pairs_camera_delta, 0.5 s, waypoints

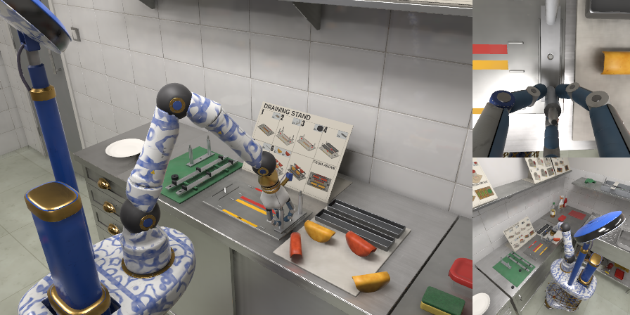R 150 202 1429, 27 73 62, 34 53 -78, 15, tips 0 -15 147, 12 7 146, -14 9 147. Base. Camera 1816, -4 -88 -47

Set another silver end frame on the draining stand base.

position x=+0 y=+1 z=+0 rotation rx=+0.1 ry=+0.2 rz=-0.3 grip=+22 thumb thumb_x=+0 thumb_y=-11 thumb_z=+0 index index_x=+10 index_y=+5 index_z=+0 middle middle_x=-9 middle_y=+4 middle_z=+0 | base forward=+0 left=+0 turn_left=+0.0
